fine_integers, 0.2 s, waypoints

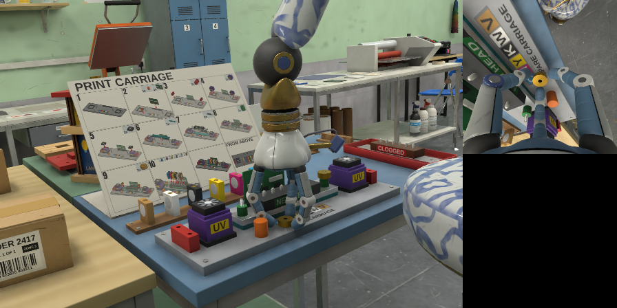R 340 243 17, 0 0 -100, -50 86 0, 34, tips 0 -25 146, 22 12 147, -22 13 147. Base. Camera -181 703 304, 80 -55 -24, -59 -81 -8
34039,24269,1654,-8174,30309,-10,3438,0,-2535,14646,2151,1241,14658,-2197,1272,14653,0,0,0

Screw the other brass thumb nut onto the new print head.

34055,24261,1661,-8170,30299,-7,2906,0,-2184,14646,1851,1091,14658,-1897,1122,14652,-11,6,0
